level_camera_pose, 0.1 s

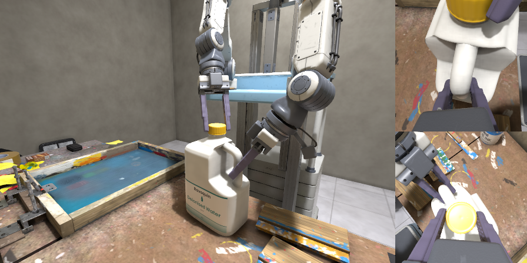R 50 112 487, 6 91 -42, -99 0 -14, 46. L 94 217 439, -51 82 26, 46 0 89, 24. Camera 381, 0 25 97, 100 1 0
R512528372506591458401500486046 L524554360449582526546500589024

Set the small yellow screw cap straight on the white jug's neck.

R512529372506591458401500486041 L524554360449582526546500589022
